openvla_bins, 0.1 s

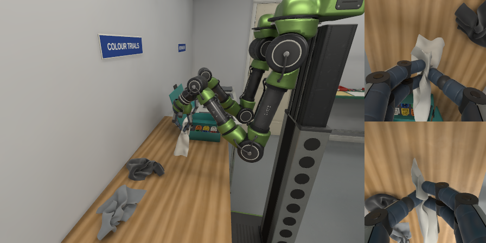R 48 -49 1121, -3 97 23, 98 8 -19, 0, tips 0 -9 145, 12 4 147, -12 3 147. L 5 30 930, 4 85 53, -98 -7 19, 0, tips 0 11 145, 12 -8 146, -12 -6 147. Base. Camera 1494, 0 -92 -38

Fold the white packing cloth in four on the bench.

130 130 130 130 128 127 0 128 128 128 128 128 128 128 128 128 129 131 128 126 128 128 0 128 128 128 128 128 128 128 128 128 128 128 128
